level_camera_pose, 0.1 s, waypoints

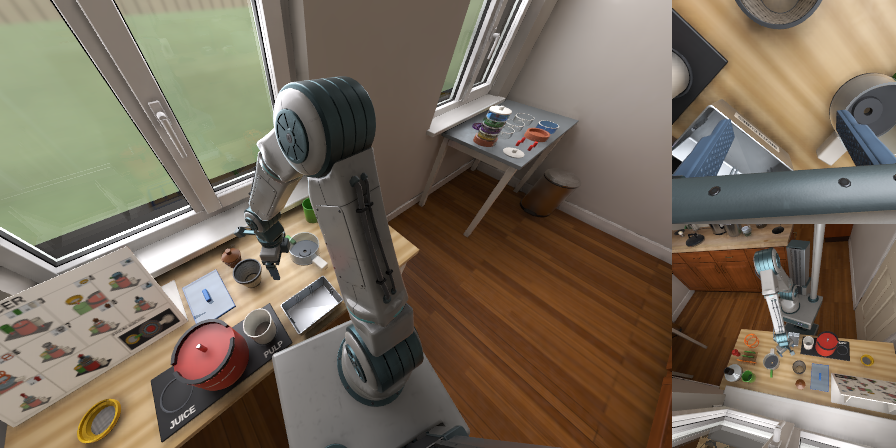R -183 630 389, 0 100 0, 2 0 100, 95. Base. Camera 775, 0 75 66, 100 0 0
R454658347500600500502500600095 B500500500

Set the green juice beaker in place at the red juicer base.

R457658360500600501509499600098
